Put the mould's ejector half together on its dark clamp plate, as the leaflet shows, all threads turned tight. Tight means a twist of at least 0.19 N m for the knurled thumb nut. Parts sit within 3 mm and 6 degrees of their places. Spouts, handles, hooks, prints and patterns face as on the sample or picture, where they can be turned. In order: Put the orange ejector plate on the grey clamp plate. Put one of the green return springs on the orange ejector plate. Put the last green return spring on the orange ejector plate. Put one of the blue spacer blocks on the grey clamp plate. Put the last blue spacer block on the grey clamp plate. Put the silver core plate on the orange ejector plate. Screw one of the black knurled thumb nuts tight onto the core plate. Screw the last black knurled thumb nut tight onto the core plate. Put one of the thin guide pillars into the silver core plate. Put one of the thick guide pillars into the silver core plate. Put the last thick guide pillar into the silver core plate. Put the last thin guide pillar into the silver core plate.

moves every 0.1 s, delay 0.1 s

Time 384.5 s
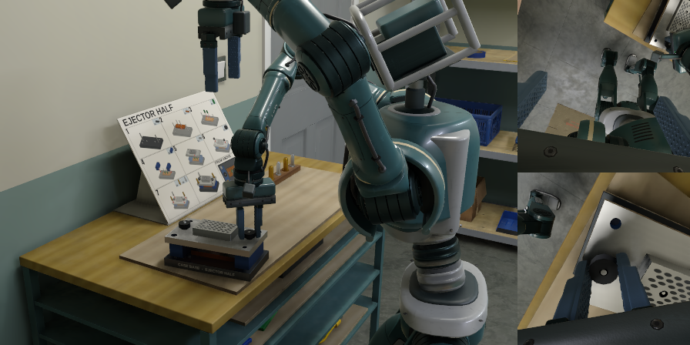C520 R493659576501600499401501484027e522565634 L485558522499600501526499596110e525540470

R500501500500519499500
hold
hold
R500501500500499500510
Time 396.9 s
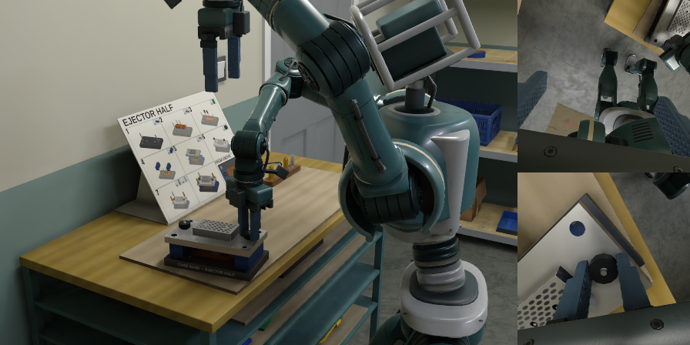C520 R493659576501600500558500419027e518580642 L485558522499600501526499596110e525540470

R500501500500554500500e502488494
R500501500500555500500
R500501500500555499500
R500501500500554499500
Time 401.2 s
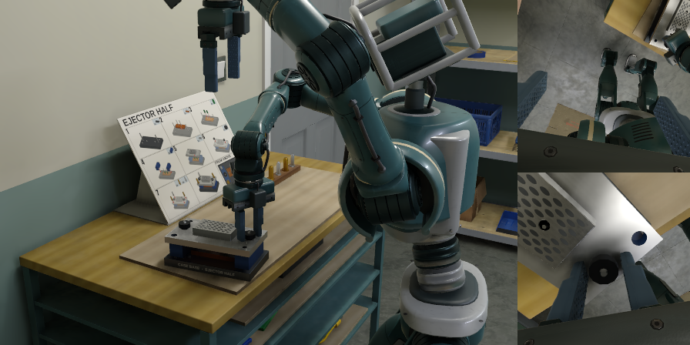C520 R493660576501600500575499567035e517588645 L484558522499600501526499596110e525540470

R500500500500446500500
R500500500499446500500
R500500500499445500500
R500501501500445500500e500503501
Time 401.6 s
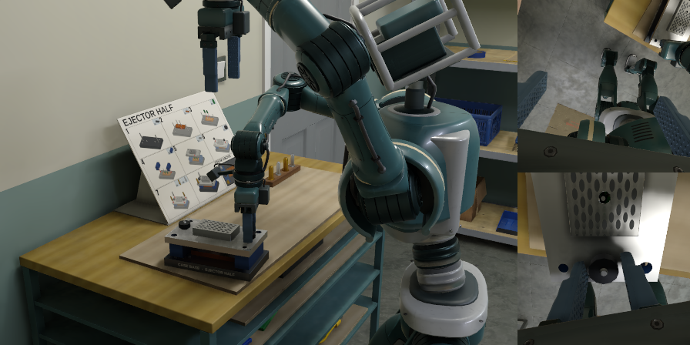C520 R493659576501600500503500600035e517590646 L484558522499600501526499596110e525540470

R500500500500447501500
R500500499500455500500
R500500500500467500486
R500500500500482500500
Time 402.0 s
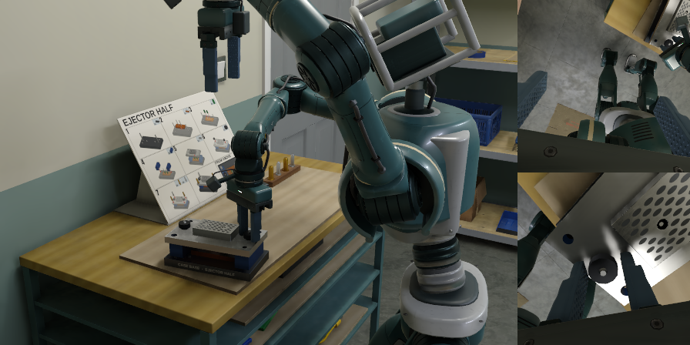C520 R493660576501600500433501574035e517592646 L485558522499600501526499596110e525540470

R500500500500497500500
R500500500500512500500
R500500500500525500500
R500500500500538500500
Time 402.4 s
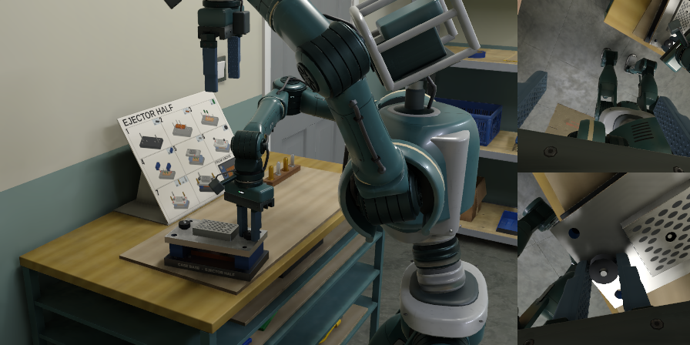C520 R493660576501600500427501569027e517593647 L485558522499600501526499596110e525540470

R500500500500549500490e500494498
R500500500500553500500
R500500500500554499500
R500500500500554499500e500494497
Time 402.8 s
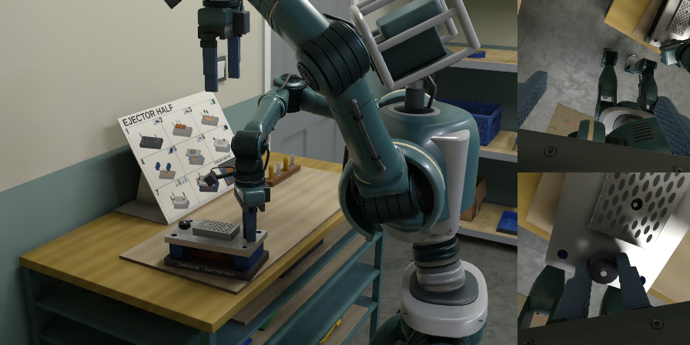C520 R493660576501600500485501599027e517591646 L485558522499600501526499596110e525540470

R500500500501554499500
R500500500501554499500
R500500500501555499500
R500500500501555499500e500493497
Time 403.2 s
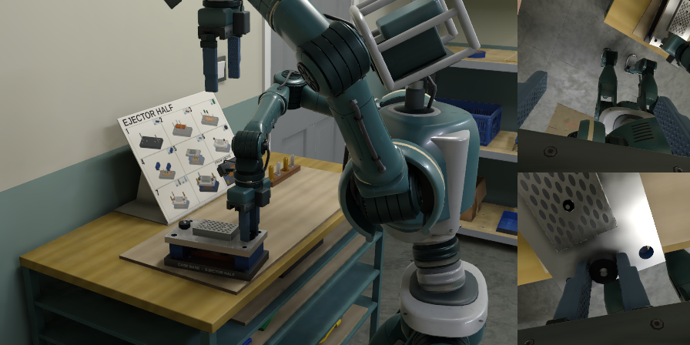C520 R493660576500600500561500579026e517588646 L485558522499600501526499596110e525540470

R500500500500554499500
R500500500500554499500e501490497
R500500500500554499500
R500500500500554499500
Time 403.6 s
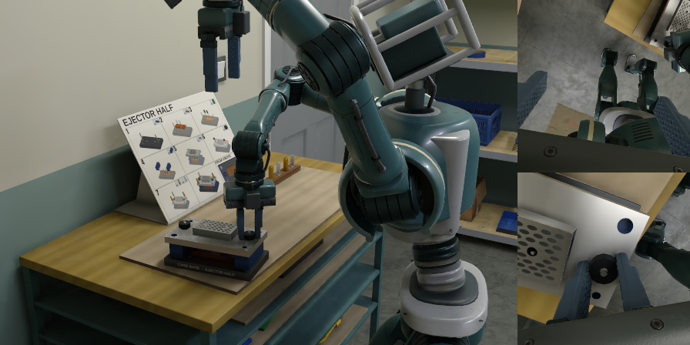C520 R493660576500600500599500510026e517585644 L485558522499600501526499596110e525540470

R500500500500554498500
R500500500500554498500
R500500500500554499500
R500500500500555499500e502490497
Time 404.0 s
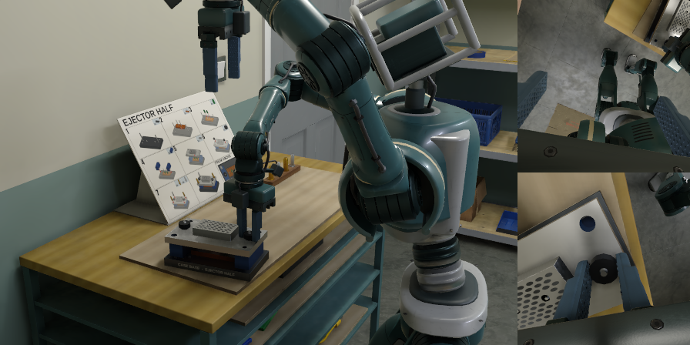C520 R493660576501600501577500436026e518582643 L485558522499600501526499596110e525540470

R500500500500555499500
R500500500500554499500
R500500500500554500500
R500500500500554500500e502489495
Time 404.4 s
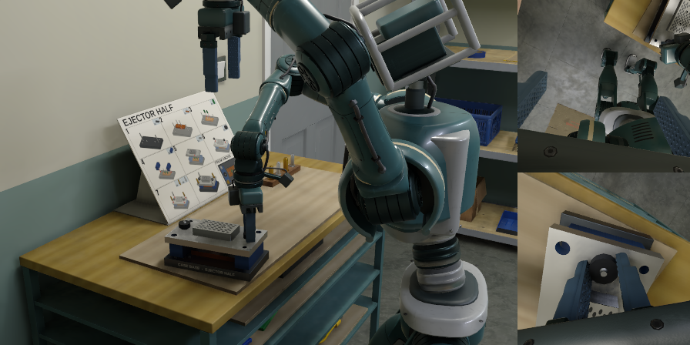C520 R493660576501600501506501400026e518578641 L485558522499600501526499596110e525540470

R500500500500554500500
R500500500500554500500
R500500500500493500500
hold
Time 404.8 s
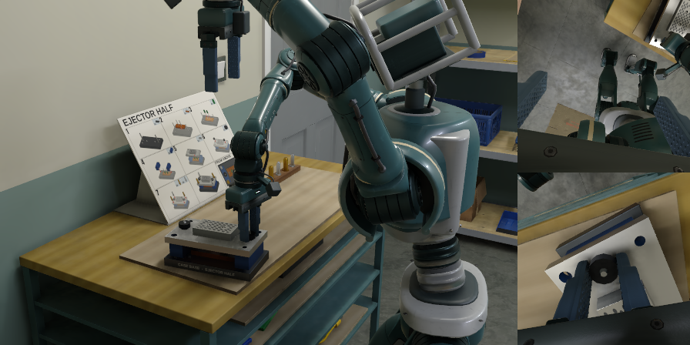C520 R493660576501600500434501425026e519574639 L484558522499600501526499596110e525540470

hold
hold
hold
R500500500500507500500
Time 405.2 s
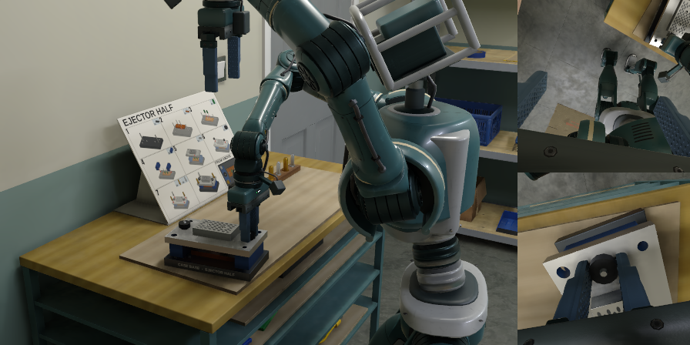C520 R493660576501600500453501412026e519575640 L484558522499600501526499596110e525540470

R500500499500513500500
R500500499500512500500
hold
hold
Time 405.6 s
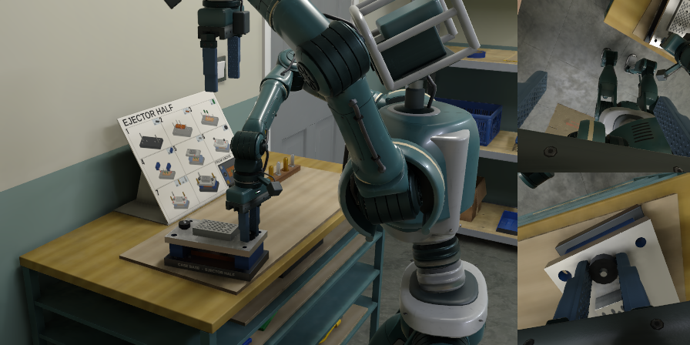C520 R493660576501600500444501417026e519575640 L484558522499600501526499596110e525540470

R500500499500502500513
hold
R500500500500502500500
hold
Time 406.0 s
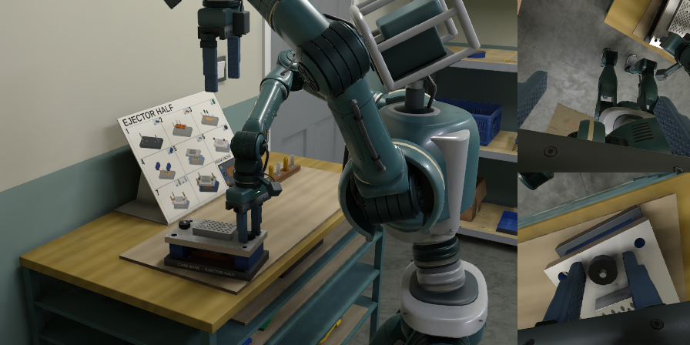C520 R493660576501600500443501418039e519575640 L484558522499600501526499596110e525540470

R500499500
R500494500
R500487501
R501480506500497500500
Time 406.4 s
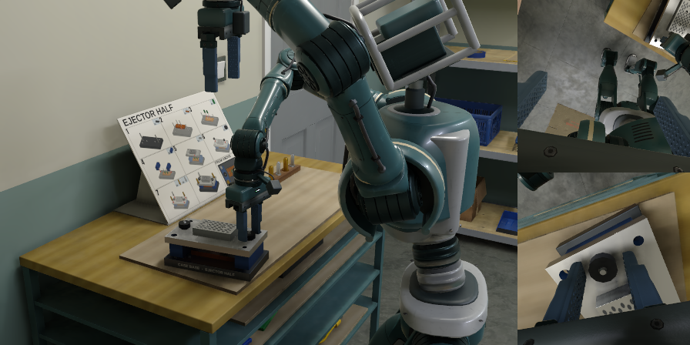C520 R493658576501600500442501419039e519574640 L484558522499600501526499596110e525540470

R502477512500492500500
R504481523500483500500
R505487535500476500500e519497531
R506492544500472501500
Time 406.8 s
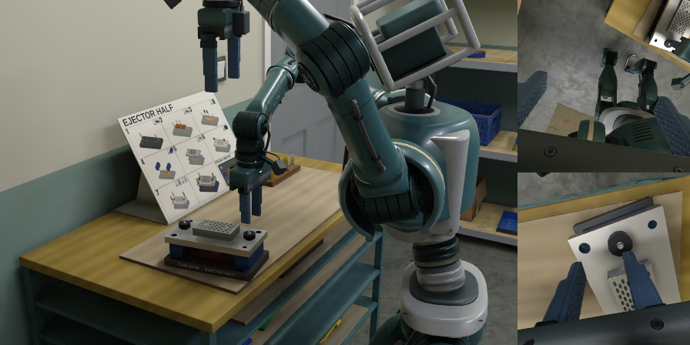C520 R495650584501600500458501409039e524571646 L484558522499600501526499596110e525540470

R507496549501471501497
R507499551501472500500
R507500551501474499497
R507500552501476500500
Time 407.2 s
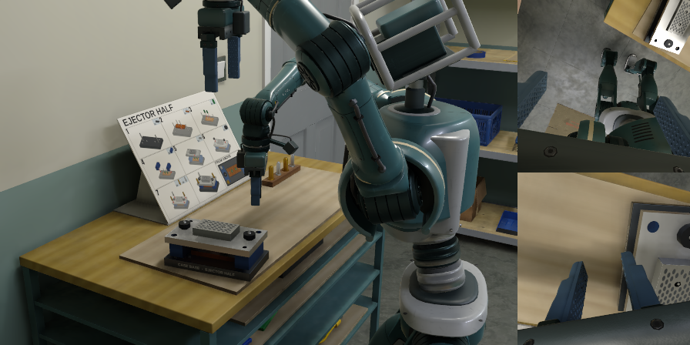C520 R497648605500600500498500400036e535574663 L484558522499600501526499596110e525540470

R508500552500477500500
R508500552500478500500e538511527
R507500551501479500500
R507499551501479500497
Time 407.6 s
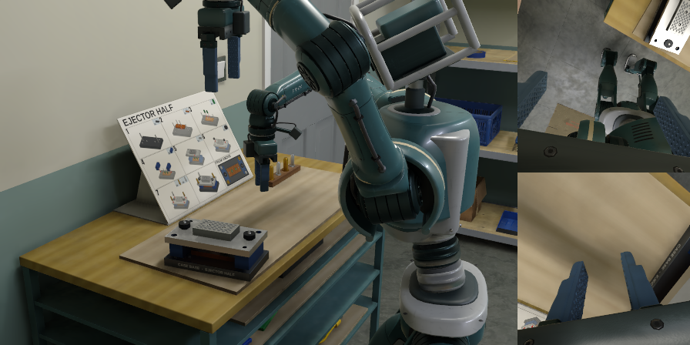C520 R501648627500600500531500405036e551579678 L485558522499600501526499596110e525540470

R507500552501480500500
R508501552501480500500
R508501551500480500500
R507501551500480500500e529511508
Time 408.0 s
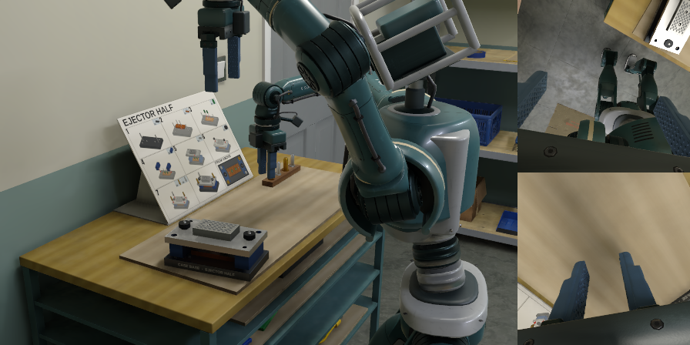C520 R504648649500600500558500419033e567586686 L485558522500600501526499596110e525540470

R507501551501480500497e527509506
R508501551501479500500e522510504
R508502551501479500500e519510503
R507503552501478500500
